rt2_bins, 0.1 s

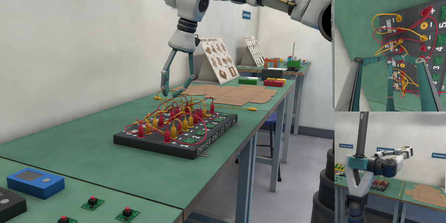R 544 39 910, 27 -1 -96, -74 64 -21, 23, tips 0 -18 199, 15 9 199, -15 9 199. Base. Camera 108 947 1102, 42 -87 -25, -90 -44 1

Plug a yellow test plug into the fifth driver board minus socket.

0 137 112 126 125 123 134 222 128 128 128 128 128 128 128 128 128 128 128 128
